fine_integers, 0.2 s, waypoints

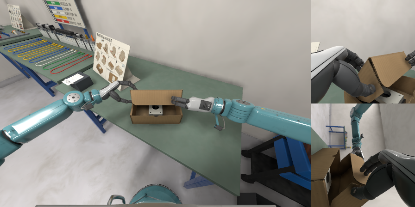R 489 -105 952, 69 54 -49, -29 81 50, 45, tips 16 17 125, 21 78 125, 4 77 126. L 530 114 953, 4 -83 -55, -80 31 -52, 46, tips 15 -16 124, 21 -77 126, 4 -78 126. Base. Head 0 49. Camera 169 0 1301, 66 0 -75, 0 -100 0
48886,-10474,95182,-613,21725,7659,4537,1565,1714,12451,2068,7764,12513,425,7738,12570,53033,11365,95270,11233,-22028,12111,4634,1493,-1621,12431,2077,-7723,12568,409,-7786,12574,0,0,0,9,8496

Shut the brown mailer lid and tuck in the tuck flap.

49022,-10544,94884,-570,21736,7564,4177,1650,1893,12433,2064,7757,12515,429,7378,12536,53005,11382,95182,11150,-22118,12103,4444,1528,-1645,12432,2028,-7459,12557,412,-7801,12581,22,8,1,5,8495
